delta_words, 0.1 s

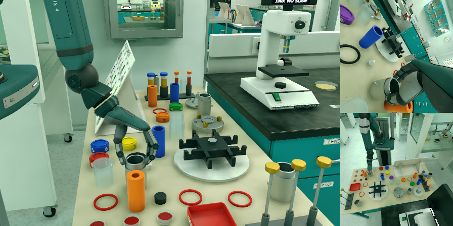R -85 398 651, 4 96 -28, 99 0 14, 43, tips 15 18 125, 21 76 126, 4 75 126. Base. Camera 485, 0 39 92, 100 0 0

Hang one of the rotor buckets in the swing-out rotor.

R right 0 tipaway 4 cw 4 close 15t500504499i500497500m500500500 B500500500
